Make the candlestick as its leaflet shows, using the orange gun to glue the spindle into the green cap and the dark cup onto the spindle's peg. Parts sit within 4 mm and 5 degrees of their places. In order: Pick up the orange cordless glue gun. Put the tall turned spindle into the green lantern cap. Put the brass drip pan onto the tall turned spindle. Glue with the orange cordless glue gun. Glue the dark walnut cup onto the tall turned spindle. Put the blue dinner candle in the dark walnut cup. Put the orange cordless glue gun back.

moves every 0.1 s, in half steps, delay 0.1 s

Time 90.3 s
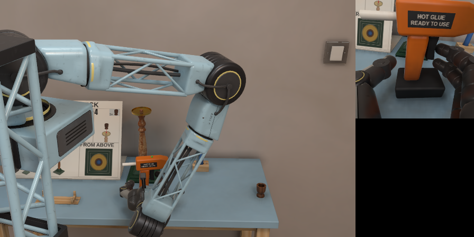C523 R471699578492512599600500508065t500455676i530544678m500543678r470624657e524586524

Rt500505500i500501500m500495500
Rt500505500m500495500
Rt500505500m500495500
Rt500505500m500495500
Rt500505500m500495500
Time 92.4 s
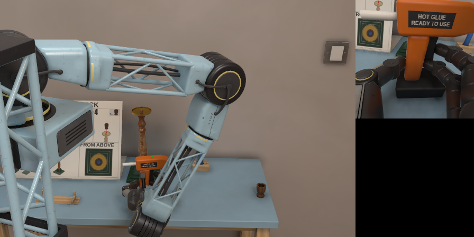C523 R470699578492512599600500508027t500472676i530542678m500523678r470615664e524586524

Rr500492505
Rr500492505
R500498500r500492505
R500486500t500507498i500497500r500492505
R499468502r500492505
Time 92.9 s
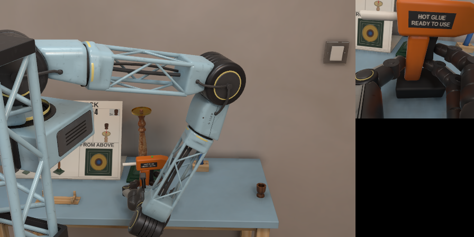C523 R471698578492512599600501508027t500472676i530542678m500523678r470604672e524586524

R493440505498498509500t500506498m500494498r500493504
R483418511495494519500
R469404524494492526500i500497499r500498501
R455404535494494529500
R444406542493494528500t500505499
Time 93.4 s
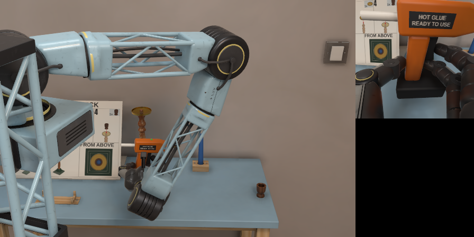C523 R465679583486515598598518511028t500472675i530542678m500523678r470597676e525565527

R440410544493492528500r500499500e480412530
R441410542494492529500e478410529
R443410541494492529500
R443406541494492529500i500498500r500498500
R443408541494492529500
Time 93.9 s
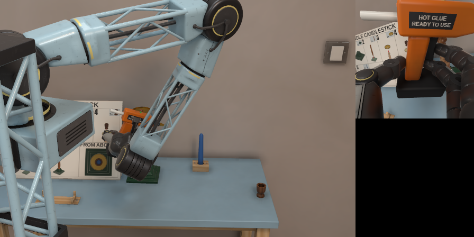C523 R450656594476517596589543515028t500472676i530542678m500523678r470596676e519542534

R444408542495492527500
R444412542495492527500
R442416545495492527500
R443428543494492529500e470442511
R456458534497494526500e483474511
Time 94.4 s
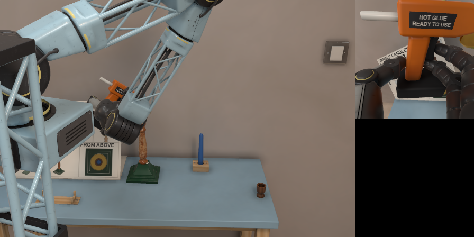C523 R434635605466515593574565517028t500473676i530542678m500524678r470594676e512522536

R473490519498496522500
R491514508
R499518502500498503500
R500514500
hold
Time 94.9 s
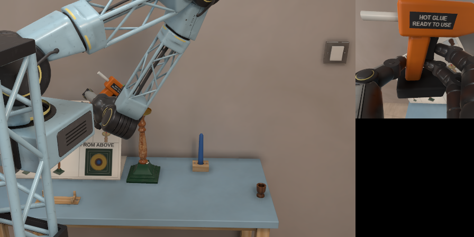C523 R431636608462513592567572518028t500473676i530543678m500524678r470594676e512526538

hold
hold
R497502500497500500500
R496504499
R496508499497500500500
R498508499
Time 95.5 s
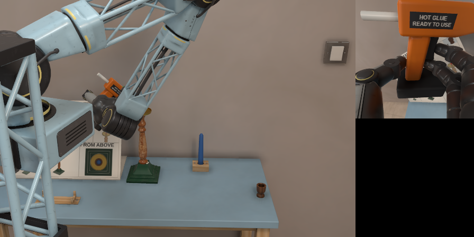C523 R430637608462514592567572517028t500473676i530543678m500524678r470594676e512526538

R500506500
hold
R500498500
hold
Rt500506498i500495499m500491497r500502499
Rt500511497i500491499m500487496r500505498
